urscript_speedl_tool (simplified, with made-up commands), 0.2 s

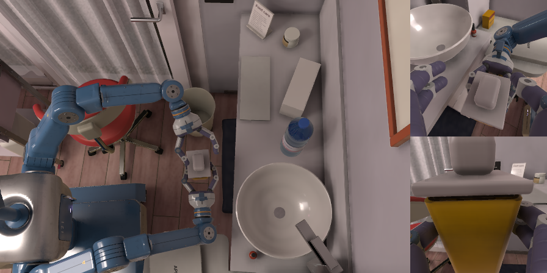R -101 1332 309, -6 -1 100, 100 1 6, 64, tips 0 -45 146, 12 38 146, -12 36 146. L -90 1203 321, 35 55 -76, -93 8 -37, 86, tips 0 52 146, 12 -51 147, -12 -51 147. Camera 1416, -6 95 30, 100 6 0

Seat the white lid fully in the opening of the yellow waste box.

right: speedl(in_tool([0.019, 0.104, 0.051, -0.44, -0.03, -0.04]), a=5)
right: rq_move(156)
right: set_thumb([0.000, 0.000, 0.000])
right: set_index([0.000, 0.000, 0.000])
right: set_middle([0.000, 0.000, 0.000])
left: speedl(in_tool([-0.004, -0.115, 0.000, 0.40, -0.25, -0.27]), a=5)
left: rq_move(80)
left: set_thumb([0.000, 0.000, 0.000])
left: set_index([0.000, 0.000, 0.000])
left: set_middle([0.000, 0.000, 0.000])
